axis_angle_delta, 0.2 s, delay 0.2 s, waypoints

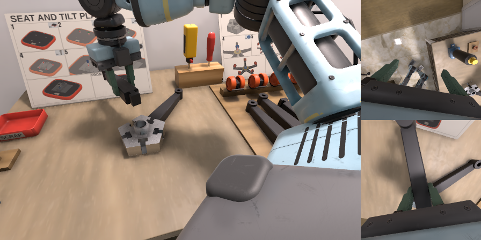R 589 -303 120, -1 1 -100, -19 -98 -1, 37. L 503 265 275, 0 0 -100, 44 -90 1, 110. Base. Head -52 40. Camera 207 -67 362, 47 -60 -65, -79 -62 0

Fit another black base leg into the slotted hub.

right position: 1.2 2.4 -5.2; rotation: 0.06 -0.06 1.00 5.8; gripper: 0.0
left position: 0.0 0.0 0.0; rotation: 0.11 0.16 -0.98 0.3
base: 0.0 0.0 0.0
head: 0.1 -0.3
